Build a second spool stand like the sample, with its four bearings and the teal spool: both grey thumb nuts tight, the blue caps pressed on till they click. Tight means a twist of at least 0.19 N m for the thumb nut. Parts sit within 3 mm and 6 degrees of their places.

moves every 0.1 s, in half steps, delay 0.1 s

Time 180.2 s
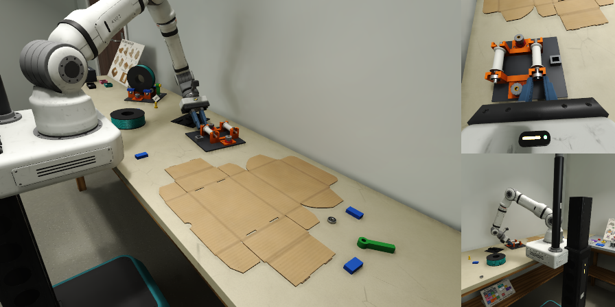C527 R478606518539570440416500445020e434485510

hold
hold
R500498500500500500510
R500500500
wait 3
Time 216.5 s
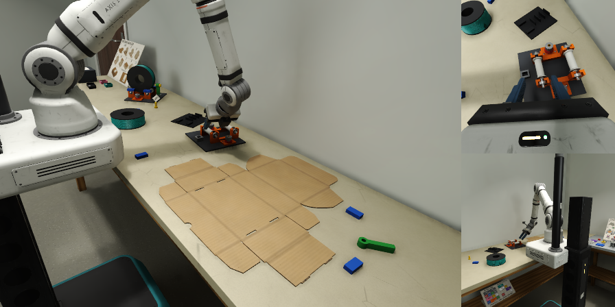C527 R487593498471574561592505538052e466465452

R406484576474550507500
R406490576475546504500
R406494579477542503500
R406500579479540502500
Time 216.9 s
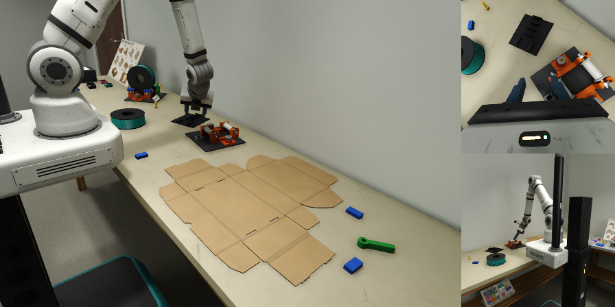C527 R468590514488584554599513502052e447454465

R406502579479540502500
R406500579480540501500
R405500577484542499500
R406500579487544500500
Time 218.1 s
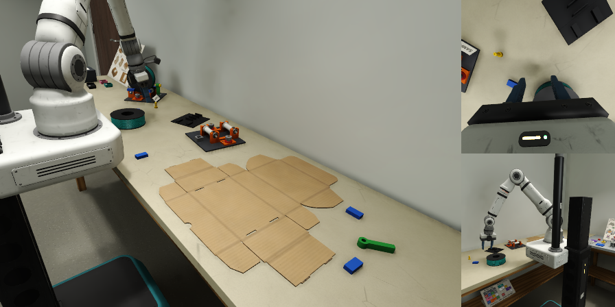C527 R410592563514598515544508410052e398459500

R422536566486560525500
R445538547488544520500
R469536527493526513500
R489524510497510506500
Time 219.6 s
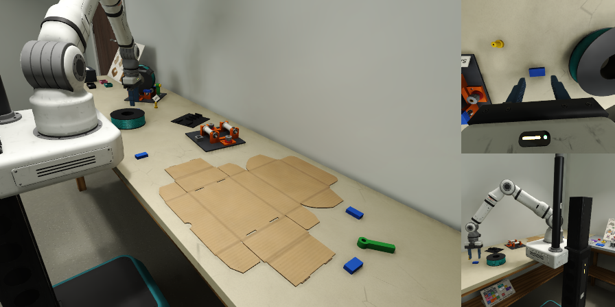C527 R393604577500600500498500400052e393476514

R506538503
R503534501
R500528500
R500516500
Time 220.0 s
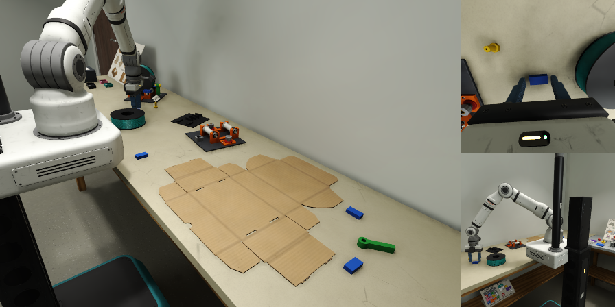C527 R394611578500600500499500400052e394481517

R500506500
hold
R500500500500500500460
R500500500500500500460
R500500500500500500460
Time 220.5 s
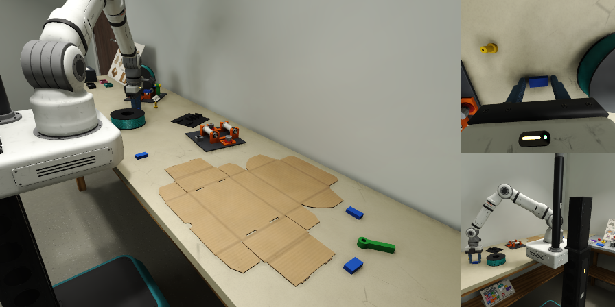C527 R394613578500600500499500400052e394483518

R499500498500500500460
R500498500500500500460
R500498500500500500490
R500500500500500500490
R500500500500500500490
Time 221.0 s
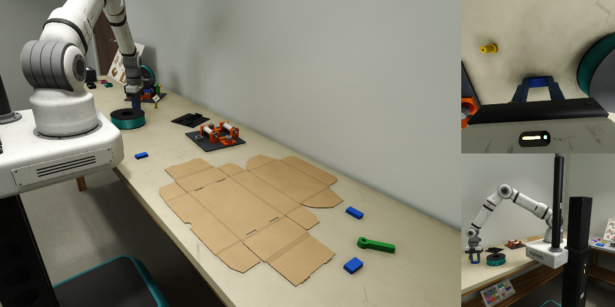C527 R394613578500600500499500400038e394483518

hold
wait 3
R499478498
R503458496
R516450492500506500500
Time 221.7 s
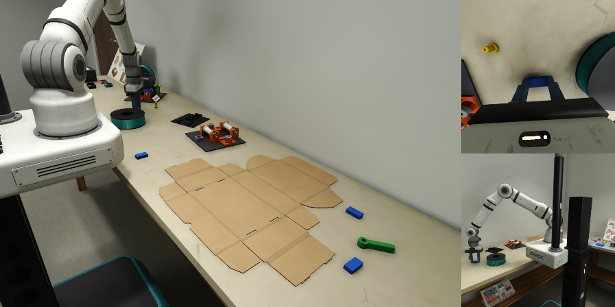C527 R394610578500600500499500400038e394482518

R537460481500510500500
R567466469500518500500
R594470455500524500500
R610476447500530500500
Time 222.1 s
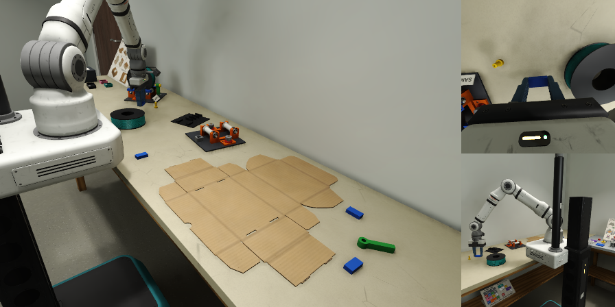C527 R404602573500600500489500401038e398474513

R615482444500532500500
R617484443499532498500
R618486441497532499500
R618488441499532498500
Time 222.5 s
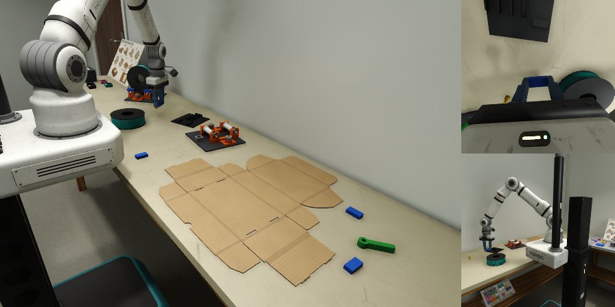C527 R428598562500600500467500405038e411468506

R619488443500532500500
R619488443500530500500
R619488443499530498500
R617488443499532498500
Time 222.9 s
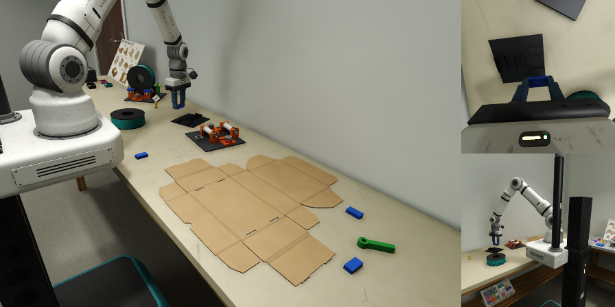C527 R452596549499600500447500415038e425464498

R617488443499532498500
R619490443499532498500
R616494442499532498500
R613498444500530500500
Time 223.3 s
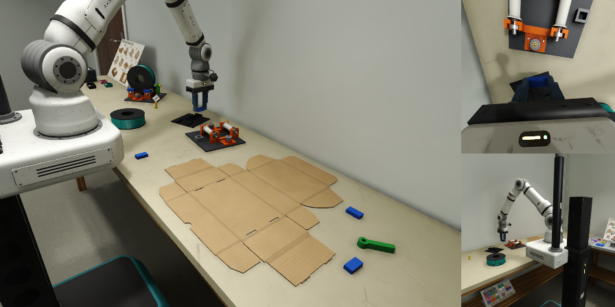C527 R476594537500600500429500430038e438464491

R604504448500528500500
R581512460499522498500
R554516474499514498500
R528512488499506498500
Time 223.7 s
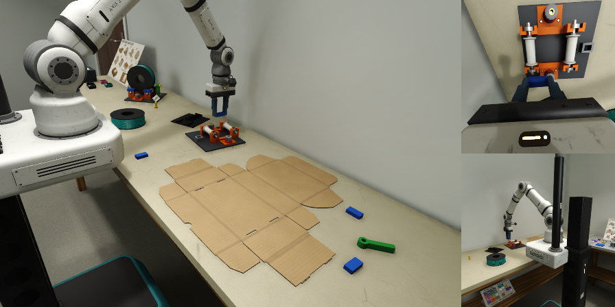C527 R495595528500600500417500444038e449467485

hold
hold
hold
hold
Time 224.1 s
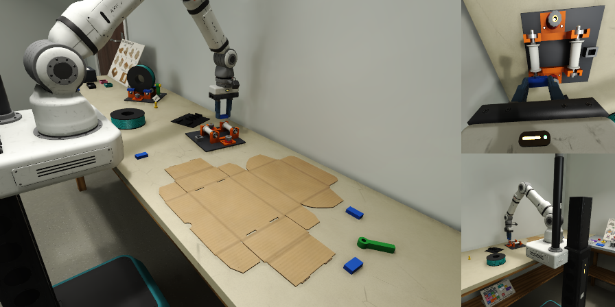C527 R498596527500600500417500445038e451469484

hold
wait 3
R503506501493502499500
R506510503483502498500
R507514505478500496500
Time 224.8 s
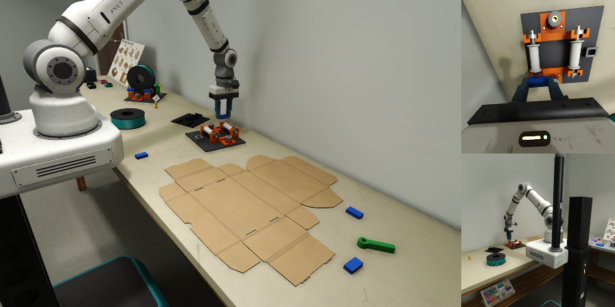C527 R498597527501600497416499445038e451470485

R507512505479500495500
R505510502487500498500
R503510501
R499508498
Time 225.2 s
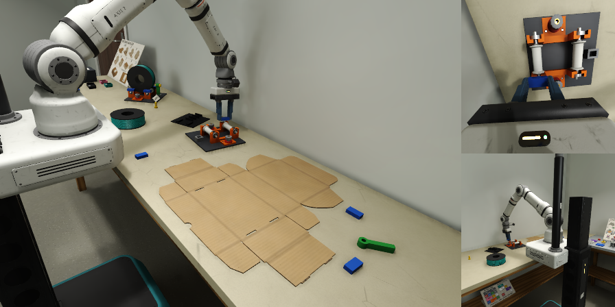C527 R499599528503599485416494446038e452475490

R499504498
R498502496
R499500494
R498500492
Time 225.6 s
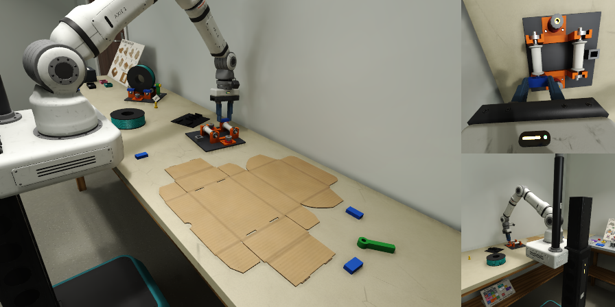C527 R499601527503599485416494446038e452476491

R498500492
R499502494507500501500
R499504494515500503500
R498504496518500504500
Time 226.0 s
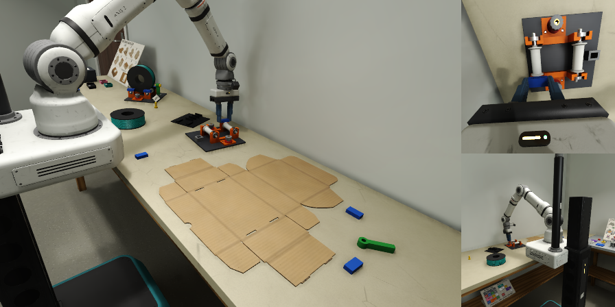C527 R499601527503599489416496445038e452474489

R499504498516500505500
R500506500511500503500
R500506500507500501500
R501506502
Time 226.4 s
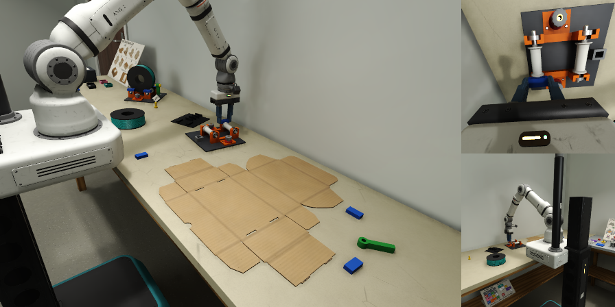C527 R499602527500600499416500445038e454473486

R501510502
R500514500
R500516500
hold
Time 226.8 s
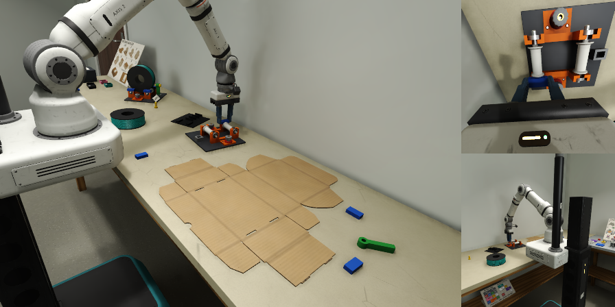C527 R499602527500600500416500445038e454473486

R500516500
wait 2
R500508500
R500502500500500500511
hold
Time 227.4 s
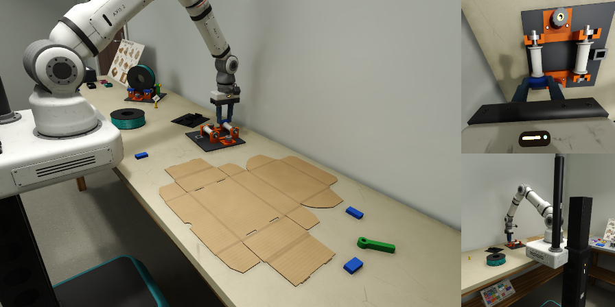C527 R499602527500600500416500445038e454473486

hold
hold
R500498500
hold
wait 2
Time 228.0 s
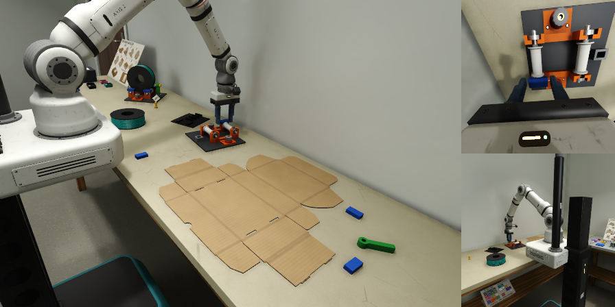C527 R499602527500600500416500445049e454473486

R500478500500500500504
R499458494500502500500
R497452472500510500500
R492462446500520500500
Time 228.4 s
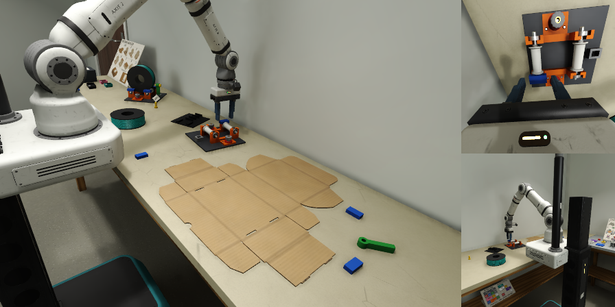C527 R499597526500600500416500446053e453470485

R490470412500530500500
R486476388500540500500
R484482373500544500500
R482490370498546501500
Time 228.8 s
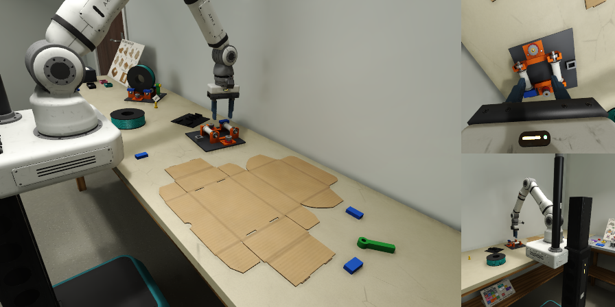C527 R496591504501600501404501471053e449458471

R483496369498546501500
R485498368498546501500
R485500368500546500500
R483500369500548500500
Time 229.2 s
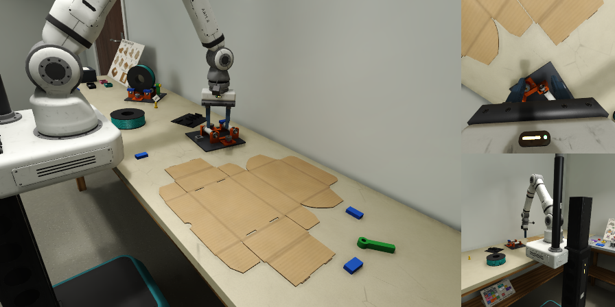C527 R493590480500600500400500500053e449453460

R483500369498548501500
R483500369498546501500
R485500368498546501500
R485502368498546501500
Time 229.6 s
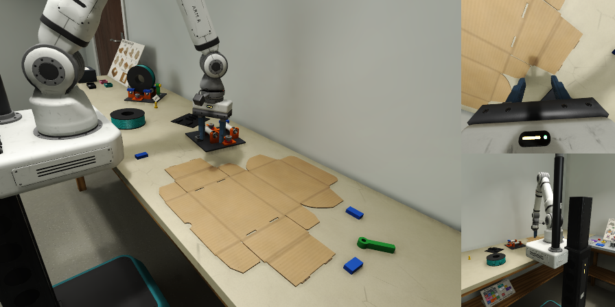C527 R490590453500600501405500533053e448449446

R485502368498546501500
R485502368497546499500
R484506366497546499500
R483512369498546501500
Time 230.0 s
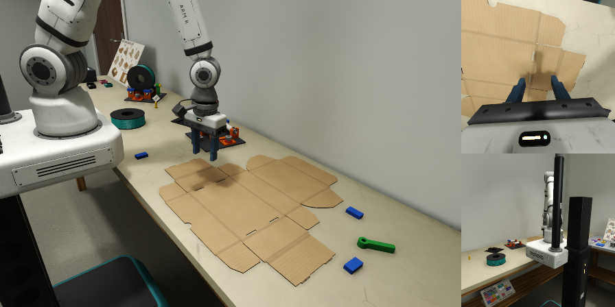C527 R486590427500600501421500562053e447447431

R484518375498544501500
R488524387498540501500
R491530414498530501500
R495530444498520501500
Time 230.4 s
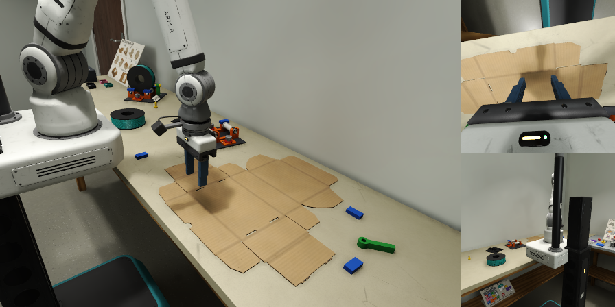C527 R483594402500600501443499582053e448449415

R500520473
R500508491
hold
hold
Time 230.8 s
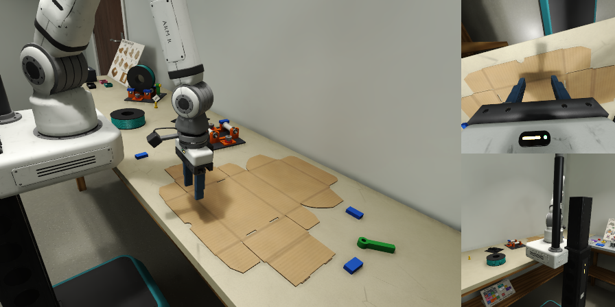C527 R482598397500600500448500586053e451452410

hold
B500500505
B500500513
B500500525
B500500538
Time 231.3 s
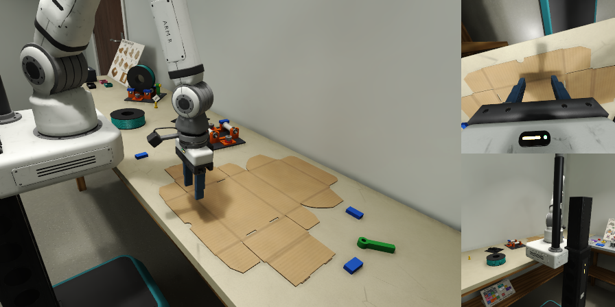C527 R482598398500600500448500585053e451452410

R501500502 B500500552
B500500564
B500500577
R501500502 B500501588
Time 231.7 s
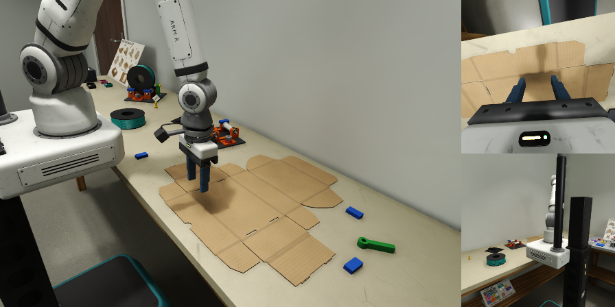C527 R484598406500600500441500581053e452452416

B499501597
B500502606
R499500503 B499501613
B500502620
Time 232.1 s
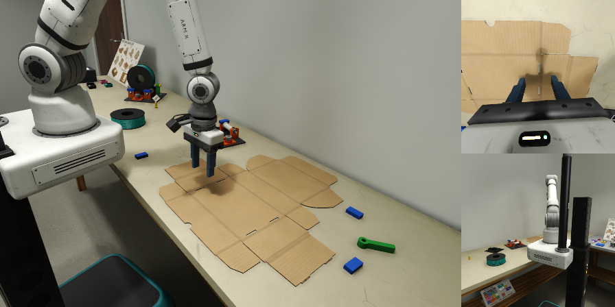C527 R486598424500600500427500569053e453452428

B501504626
B500502625
B497500624
B500505617
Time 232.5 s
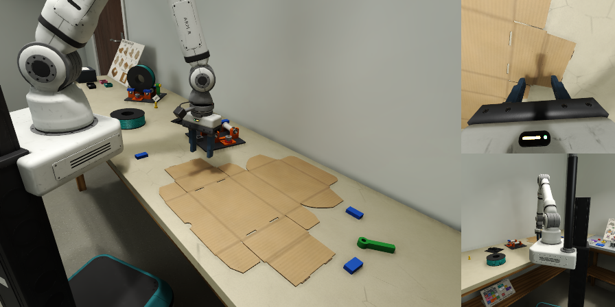C527 R482598451500600499413500549053e449452445

B501507611
B498503605
B498505601
R501500497 B501510587
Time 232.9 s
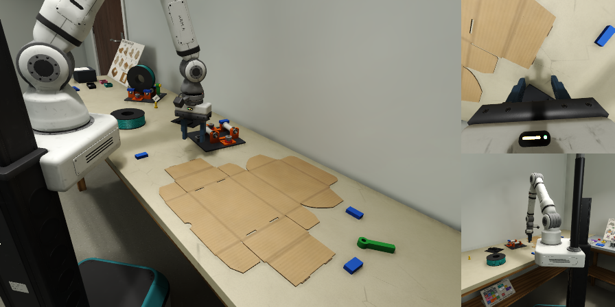C527 R473598474500600500403500525053e442452461

B499507583
B500507578
B502511563
R492498506 B500509549
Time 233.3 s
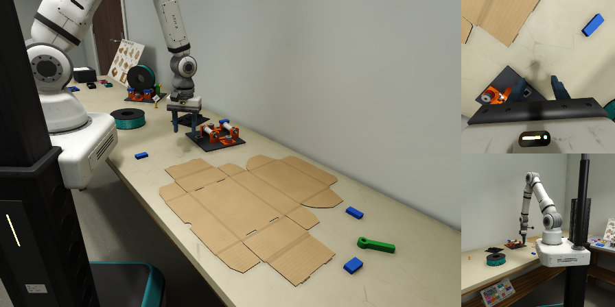C527 R463598488499600500400499507053e434452471

B499508539
B499510528
R496500502 B498510519
B493510517
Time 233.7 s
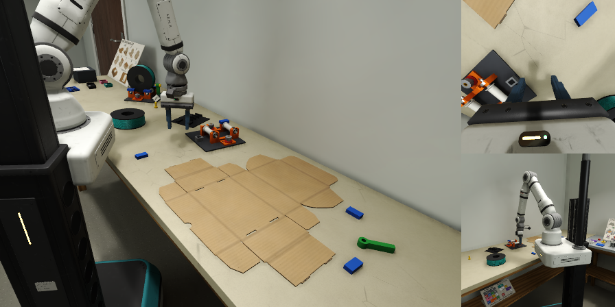C527 R456598496500600500400500498053e430452476

B486510522
B478510533
B471509550
R500500500 B464507569
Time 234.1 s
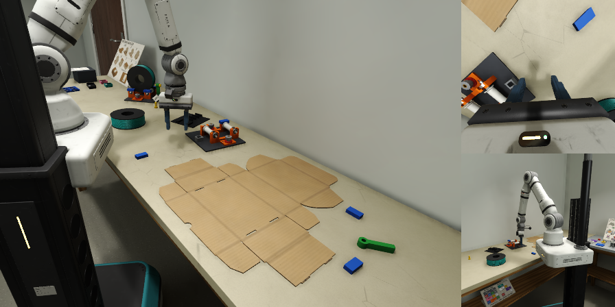C527 R456598493500600500400500497053e430452472

B456506584
B450504598
R498500501 B445502608
B442501615
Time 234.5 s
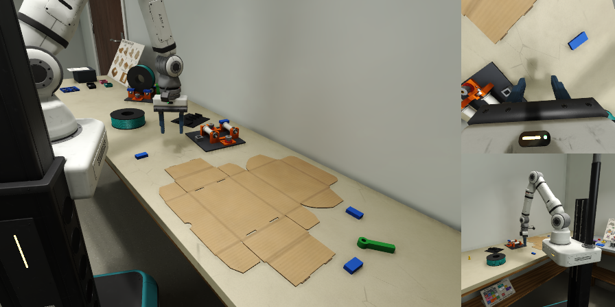C527 R453598484500600500401500487053e429452461

B440499622
B439497625
B439495627
B442494622
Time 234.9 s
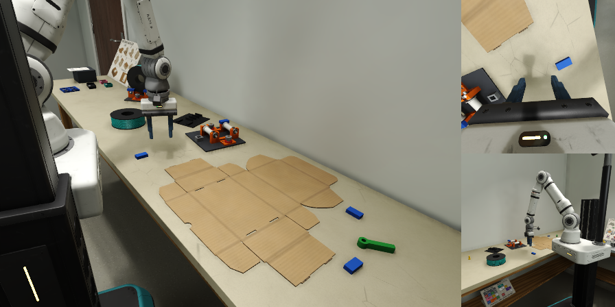C527 R445598473500600500405500469053e426452446

B446494616
B450492606
B455491592
R504500500 B462490577
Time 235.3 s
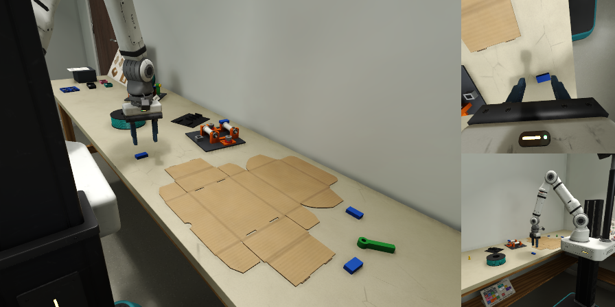C527 R435598462500600500414500449053e422452431

B470491560
B477489537
R504502503 B485488514
R505502502 B493488501
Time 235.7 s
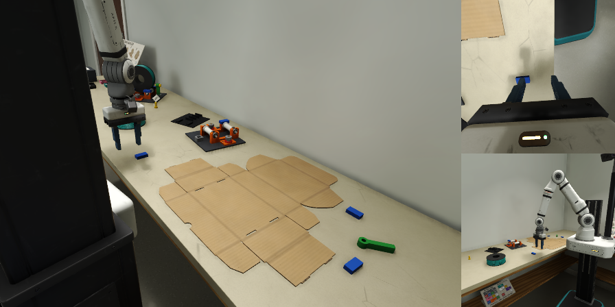C527 R426598454500600500424500435053e419452421

R498500501
hold
hold
hold
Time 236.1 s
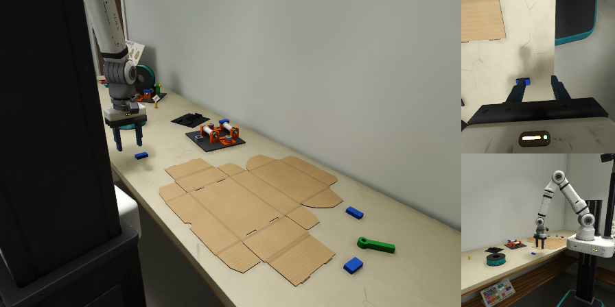C527 R427598453500600500424500435053e420452420

hold
R505506518 B500500500
R511512535
R513516547
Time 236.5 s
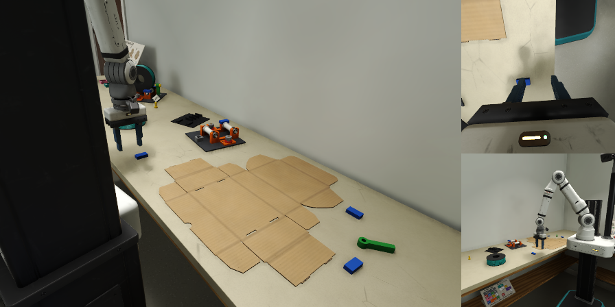C527 R427598454500600500424500435053e420453421

R514516544
R513514543
R511514539
R507508526502502499500
